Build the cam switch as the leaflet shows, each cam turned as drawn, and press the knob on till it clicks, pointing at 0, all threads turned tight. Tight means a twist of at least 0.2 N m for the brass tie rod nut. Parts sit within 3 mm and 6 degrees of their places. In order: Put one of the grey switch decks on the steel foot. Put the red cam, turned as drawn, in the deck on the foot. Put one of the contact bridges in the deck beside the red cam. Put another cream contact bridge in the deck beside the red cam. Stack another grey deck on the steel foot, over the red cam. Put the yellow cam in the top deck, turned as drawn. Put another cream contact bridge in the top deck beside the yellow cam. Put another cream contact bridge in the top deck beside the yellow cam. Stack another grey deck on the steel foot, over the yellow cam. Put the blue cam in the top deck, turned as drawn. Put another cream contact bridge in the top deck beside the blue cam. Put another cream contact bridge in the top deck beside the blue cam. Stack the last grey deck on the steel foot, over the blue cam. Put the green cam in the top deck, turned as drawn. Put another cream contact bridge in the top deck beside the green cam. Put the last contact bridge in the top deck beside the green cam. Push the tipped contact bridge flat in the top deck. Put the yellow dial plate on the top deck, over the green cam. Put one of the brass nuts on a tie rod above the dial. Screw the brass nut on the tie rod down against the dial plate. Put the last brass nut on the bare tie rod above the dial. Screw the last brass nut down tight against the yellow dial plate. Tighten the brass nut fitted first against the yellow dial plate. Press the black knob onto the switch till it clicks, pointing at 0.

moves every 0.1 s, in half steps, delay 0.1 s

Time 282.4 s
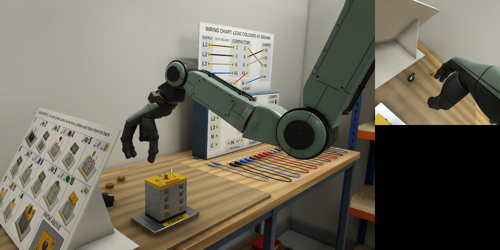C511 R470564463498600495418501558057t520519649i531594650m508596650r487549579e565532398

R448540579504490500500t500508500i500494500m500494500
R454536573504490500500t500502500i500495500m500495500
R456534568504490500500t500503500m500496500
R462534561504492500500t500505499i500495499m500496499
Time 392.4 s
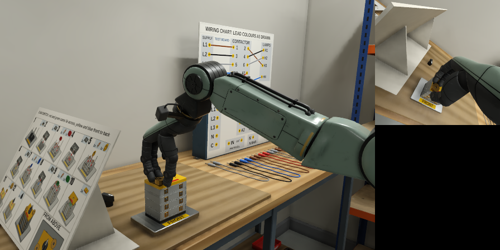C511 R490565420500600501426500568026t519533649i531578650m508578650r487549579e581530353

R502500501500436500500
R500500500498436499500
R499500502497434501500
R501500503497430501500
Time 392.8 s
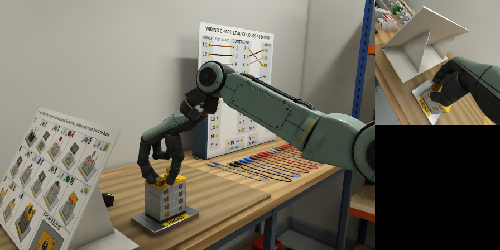C511 R490565420500600501405500531026t519534648i531578650m508578650r487548580e581529358

R501500503498428499500
R499500502498424499500
R499500502498422499500i500499500m500499500
R499498502498422499500t500504500i500496500m500496500
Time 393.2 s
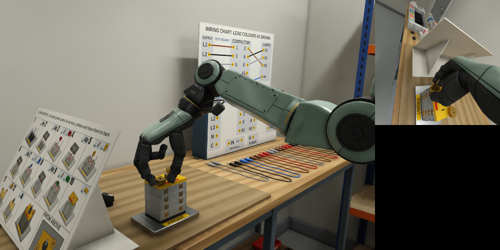C511 R490565420500600501405500469026t519534648i531578650m508578650r487548580e573520372

R499498502498424499500t500502500i500499500m500499500
R500498500498426499500t501507499i499497499m500497499r500500498
R500498500498432499500t501511497i499495498m500495498r500500496
R500498500498448499500t501513496i499493498m500494497
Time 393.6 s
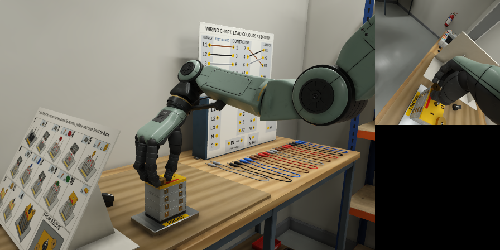C511 R489565421499600501431500427021t519537648i531576650m508576650r487548579e564510382

R500498500500486500500r500500496
R501498498501524498500t500512497i499494499m500494498r500500497
R503498499500550500500r500500497
R503498499500564500500r500501497
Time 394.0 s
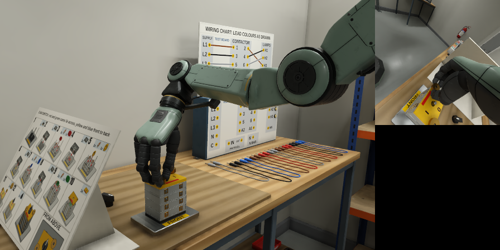C511 R489565421500600500442500419017t519539648i531574649m508574649r487549574e561506385

R500498500500574500500r500501497
R500500500502580501500
R501500498502580501500t503511496r500501497
R501500498502578501500
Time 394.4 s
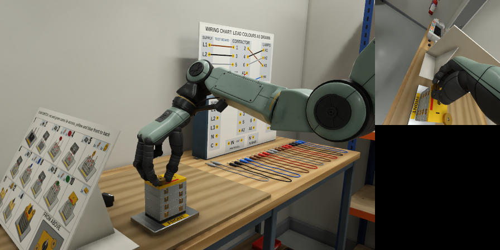C511 R490565421500600500408500460016t519539648i531575650m508575649r487550571e572519374

R498500499500574500500
R498498499500572500500r500501498
R500498500502570501500
R500498500502568501500
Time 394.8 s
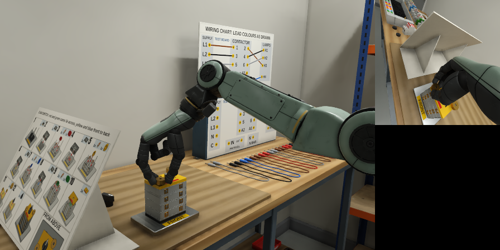C511 R490565420500600500401500516016t520539648i530574650m508574649r486551568e579527361

R500498500502566501500
R498500499500566500500
R498498499500566500500
R500498500500564500500
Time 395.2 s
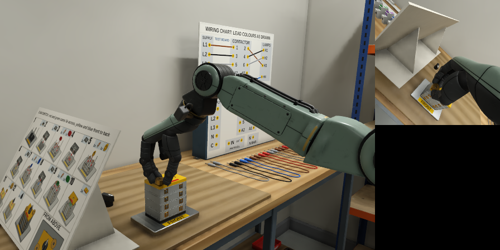C511 R490565420500600500426500567017t520539648i530574650m508574649r486551567e581530352

R500498500501564498500
R497498501501568498500
R497498501500570500500
R499498502500572500500
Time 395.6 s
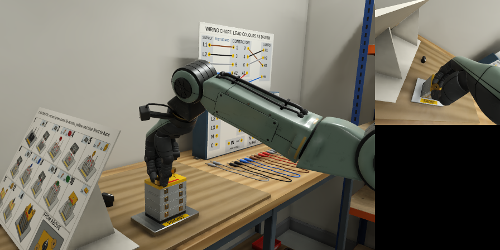C511 R489565420500600500462500592017t520538648i530574650m508574649r486551567e577529350

R499498502501576498500
R499498502501578498500
R499498502498580499500
R499498502498582499500
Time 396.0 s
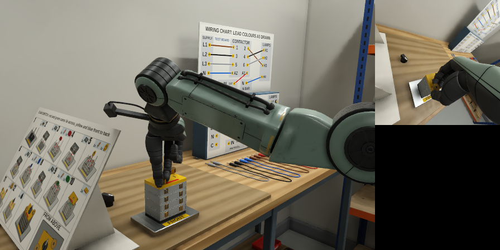C511 R489565420499600501525499597016t519538648i530573650m508573649r486551567e561522353

R499498502499578497500
R499498502498572499500t502510498i500496499m500497499
R501498503498554499500t501504499i500499499m500499499
R501498503498534499500t501500500i500501500m500499500
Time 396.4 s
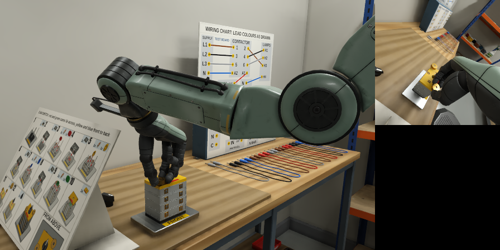C511 R489565420499600501572500569017t519538648i531573650m508574649r486551567e547510359

R502498501498518499500t501499500m500500499
Rm500501500
Rt500499500i500502500
Rm500501500
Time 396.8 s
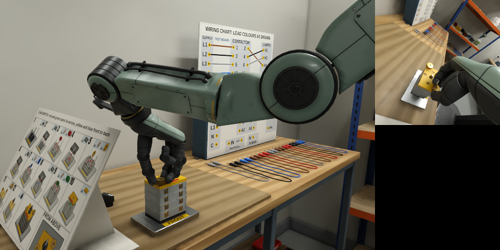C511 R489565420500600501580499560020t519536648i531574650m508575649r486551567e545507361

R500500500498498499500m500501500
R500500500500486500500t501500499
R500500500500472500500
R501502498500450500500
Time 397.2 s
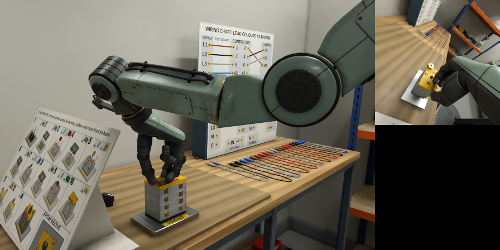C511 R489565420500600501575499566022t519535648i531576649m508576649r486551567e546508360

R503500499500432500500
R504502497500422500500
R503500499500418500500
R502500501500418500500t499501501
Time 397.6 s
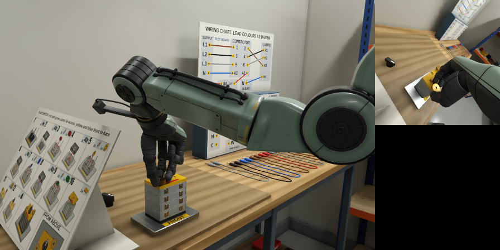C511 R489565420500600500532500595023t520535647i531576649m508576649r486551567e558519354

R502500501499422502500
R502502501499426502500i500501500m500501500r500499503
R500502500501428503500
R502500501501432503500r500499503
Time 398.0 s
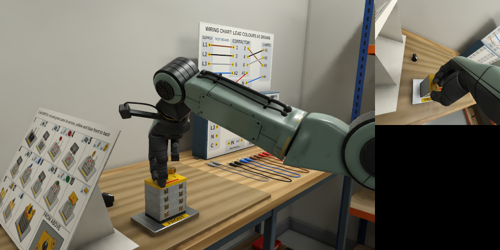C511 R489565420501600500474500597023t519535648i531577649m508577649r487551569e572528351

R502500501499434502500
R502500501500434500500
R501500503500436500500t500499500m500501500r500499502
R499502502499436502500
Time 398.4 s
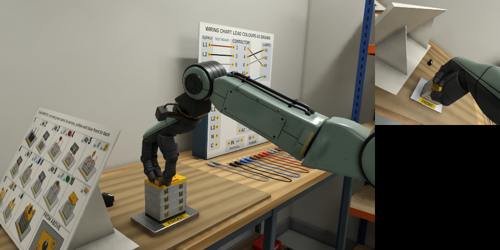C511 R490565420501600501427500568023t519536648i531577649m508578649r487550571e581530352

R500502500497436501500i500501500r500499503
R502500501497436501500
R501500503497434501500r500500504
R499500502497432501500t501499500r500500504
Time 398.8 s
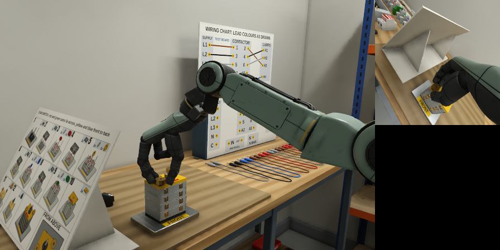C511 R490565420500600501405500531025t519535648i531578650m508578649r487549574e581529357

R499500502498430499500r500500504
R499500502498426499500r500500503
R499500502498422499500
R500498500498422499500t500501500i500499500m500499500r500500502
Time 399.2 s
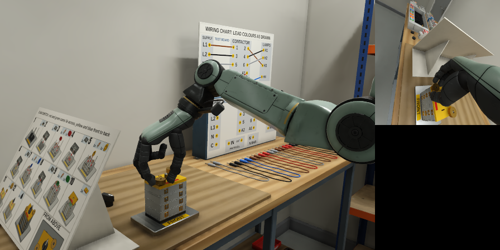C511 R489565420500600502405501469026t520534648i531578650m508578649r487549579e574521371

R502498501498422499500t500504500i500496500m500496500
R499498502498424499500
R499498502498430499500t500499500i500501500m500501500
R500498500498436499500t500502499i500500499m500500499r500500499
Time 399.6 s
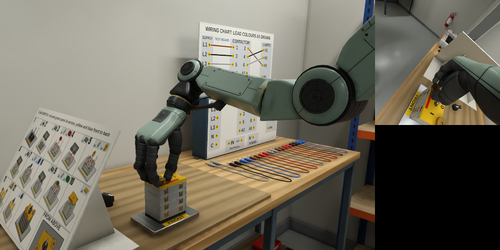C511 R489565421499600501431501427020t520537648i531576650m508575649r487549580e566512380

Rt501508498i499497499m499497499r500500496
R500498500498506499500t501514496i499493498m499493498
R503500499500540500500i499494499r500500496
R503498499500558500500i499494499r500500497
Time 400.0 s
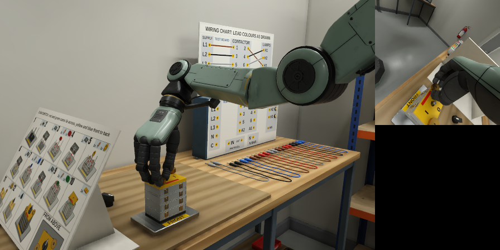C511 R489565421500600500442500419017t519538648i531575649m508574649r487549576e560504386

R501500498500570500500r500500497
R501500498500578500500r500500497
R501500498502580501500r500501497
R499500497502578501500
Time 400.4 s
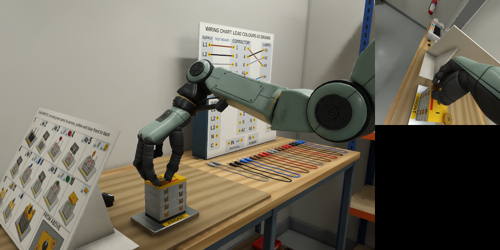C511 R490565421500600500405500468016t519539647i531575650m507574649r487549572e573521372

R498500499500576500500r500501497
R498500499500572500500
R498500499502570501500t503511497r500501497
R498500499502570501500
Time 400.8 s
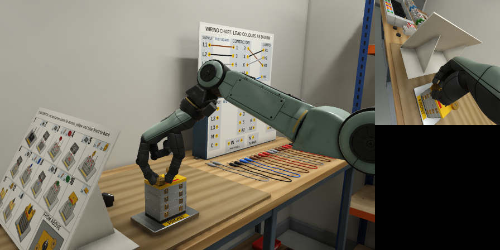C511 R490565420500600500403500523016t519539647i531574650m507574649r487550569e580528360

R498500499502568501500
R498500499502566501500t502512497i499494498m500495498r500501499
R497500501500564500500
R497500501500564500500
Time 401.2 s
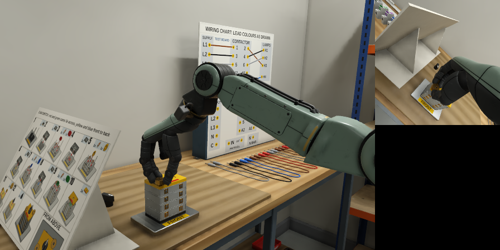C511 R490565420499600500426500567016t519539648i531574649m507574649r486551567e581530353

R499500502501566498500
R499500502501568498500
R499500502501568498500
R499500502501570498500
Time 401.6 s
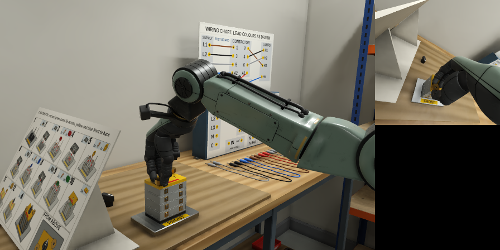C511 R489565420499600500468500595016t519539648i531574649m507573649r486552567e576529350

R499500502501574498500
R499500502499578497500
R498500504499580497500
R498500504499582497500
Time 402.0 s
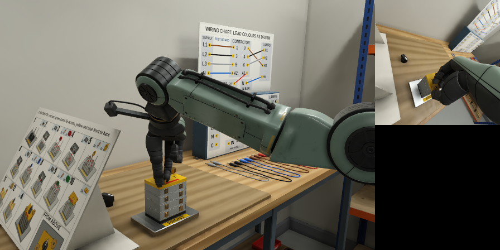C511 R489565420499600500517500599016t519539648i531574649m507573649r486552567e567525351

R499500502499582497500
R501500503499576497500
R501500503499562497500t502507498i499497499m500498499
R501498503498544499500t500501500i500499500m500499500
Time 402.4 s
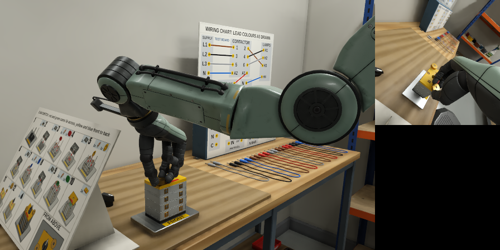C511 R489565420499600501568500573016t518539648i531573649m507573649r486552567e551514357

R501498503498526499500t500499500i500501500m500501500
R502500501
Rt501500500i500502500m500501500
Rt501499500i500502500m500501500
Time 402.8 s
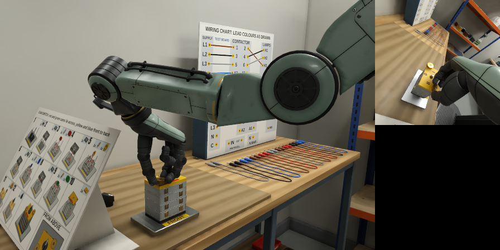C511 R489565420499600501579500561020t517536648i531575649m507575649r486552567e545507361

hold
R502500501498494499500m500501500
R502500501498480499500
R501500498500462500500
R501500498500440500500
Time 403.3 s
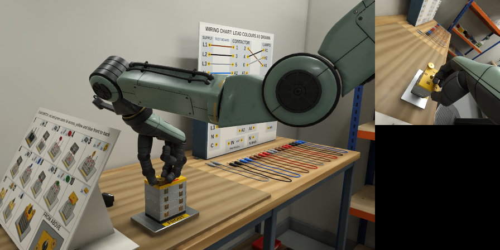C511 R489565420500600500575500566022t518535648i531576649m507576649r486552567e547509360

R503500499500426500500
R503500499502420501500
R503500499502418501500
R502500501500420500500
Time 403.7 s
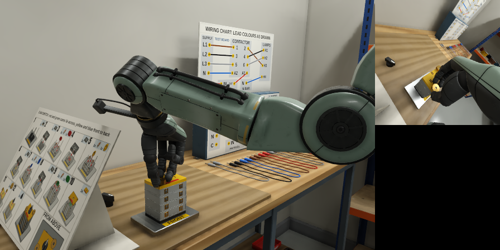C511 R489565420500600500532500595022t518535648i531576649m507576649r486552567e560521353

R500500500500424500500r500500501
R500502500499428502500r500499501
R502502501499430502500
R502500501499432502500
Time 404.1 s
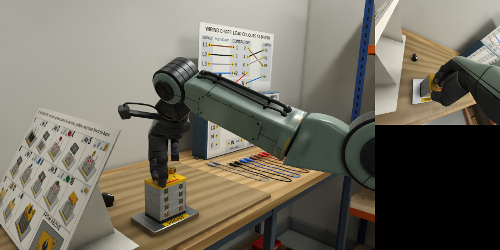C511 R489565420501600500475500597022t518535648i531576649m507576649r487551568e574528351

R500500500499434502500r500500501
R499500502499436502500
R501500503499436502500
R502500501499436502500m500501500r500500501
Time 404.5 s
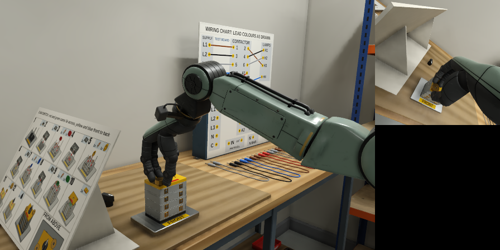C511 R490565420501600501431500572022t518535648i531577649m507576649r486551569e580530352

R500500500499436502500t501499500i500501500r500499504
R499500502497436501500m500501500r500498505
R499500502497432501500
R501500503498430499500r500499503
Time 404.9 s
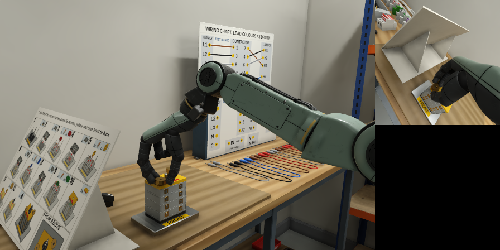C511 R490565420500600501403500525024t519535648i531577649m507577649r487549573e580528360

R501500503498428499500i500501501m501501501r500500504
R499500502498424499500t500499501r500500504
R499498502498422499500r500500504
R499498502498422499500t500503500i500497500m500497500
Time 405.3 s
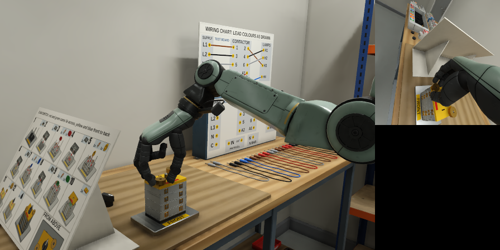C511 R490565420500600501403500477025t519534648i531578650m508578650r487549577e575523369

R499498502498424499500t501503500i500498500m500499500
R500498500498426499500t501507499i500496499m500497499r500500499
R500498500498432499500t501511497i499494498m500495498r500500496
R500498500498448499500t501514496i499492498m499493498
